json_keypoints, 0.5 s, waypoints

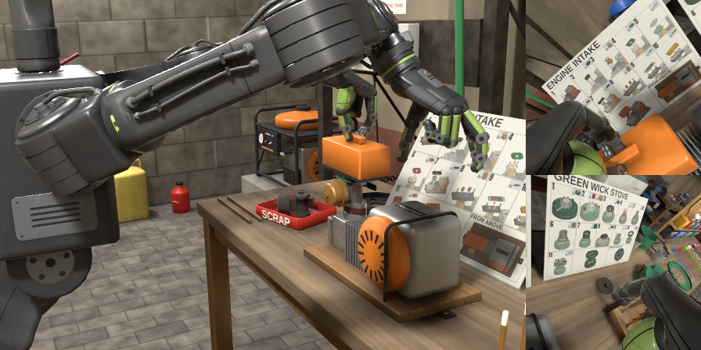R 564 -245 261, 0 0 -100, 60 -80 0, 96, tips 15 -9 124, 23 102 125, 6 103 125, -10 41 66, -21 39 60. L 575 17 254, 0 0 -100, -100 -2 0, 9, tips 14 -32 125, 23 -56 125, 6 -57 124, -10 -43 56, -22 -42 51. Base. Camera 6 -954 474, 35 90 -26, 93 -37 -4
{"right": {"points": [563.7, -245.4, 380.9, 529.0, -198.5, 261.0, 598.3, -291.6, 260.7], "thumb": [14.9, -8.9, 123.6], "index": [23.4, 102.5, 125.3], "middle": [6.1, 102.6, 125.2], "ring": [-9.9, 40.6, 65.8], "little": [-21.4, 39.3, 59.6]}, "left": {"points": [574.5, 16.4, 374.3, 560.2, 16.3, 254.3, 589.4, 17.0, 254.4], "thumb": [14.0, -32.2, 124.6], "index": [22.9, -56.0, 125.0], "middle": [6.1, -56.8, 123.6], "ring": [-10.4, -43.2, 56.1], "little": [-21.9, -41.5, 50.9]}, "base": [0.0, 0.0, 0.000]}

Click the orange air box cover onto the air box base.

{"right": {"points": [562.4, -245.6, 381.9, 527.9, -198.5, 262.0, 597.2, -291.6, 261.7], "thumb": [15.0, -9.0, 123.6], "index": [23.4, 103.2, 125.1], "middle": [6.1, 103.1, 124.9], "ring": [-10.0, 40.7, 65.2], "little": [-20.9, 39.2, 59.0]}, "left": {"points": [574.1, 15.0, 376.6, 564.9, 15.7, 256.6, 584.8, 16.4, 256.7], "thumb": [16.0, -49.0, 119.5], "index": [22.0, -50.3, 122.9], "middle": [6.1, -54.0, 122.6], "ring": [-10.5, -43.5, 55.9], "little": [-21.4, -41.5, 50.8]}, "base": [0.1, 0.1, 0.000]}
